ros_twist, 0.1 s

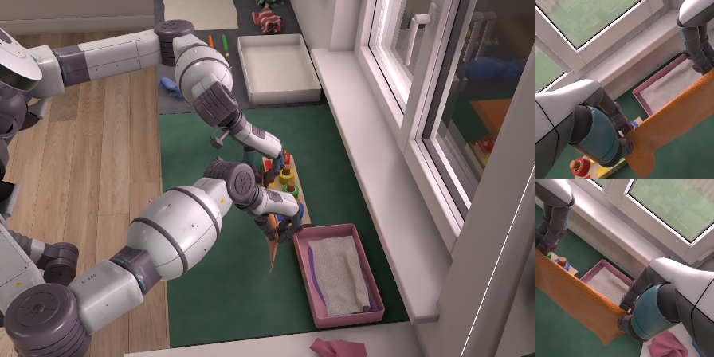R 792 -222 194, 0 0 -100, 98 22 0, 0, tips 21 52 152, 29 70 154, 6 69 153. L 771 -28 192, 0 -1 -100, -100 -1 0, 0, tips 23 -48 151, 30 -68 154, 6 -69 153. Base. Camera 675 -1175 1287, 7 72 -69, 100 -6 4

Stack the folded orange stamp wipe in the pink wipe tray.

right_twist: {linear: {x: 0.047, y: -0.163, z: 0.004}, angular: {x: -0.02, y: -0.04, z: 0.00}}
right_gripper: {position: 0.000}
right_thumb: {thumb_x: 0.000, thumb_y: 0.000, thumb_z: 0.000}
right_index: {index_x: 0.000, index_y: 0.000, index_z: 0.000}
right_middle: {middle_x: 0.000, middle_y: 0.000, middle_z: 0.000}
left_twist: {linear: {x: 0.042, y: -0.159, z: 0.000}, angular: {x: 0.00, y: 0.00, z: 0.00}}
left_gripper: {position: 0.000}
left_thumb: {thumb_x: 0.000, thumb_y: 0.000, thumb_z: 0.000}
left_index: {index_x: 0.000, index_y: 0.000, index_z: 0.000}
left_middle: {middle_x: 0.000, middle_y: 0.000, middle_z: 0.000}
cmd_vel: {linear: {x: 0.000, y: 0.000}, angular: {z: 0.00}}
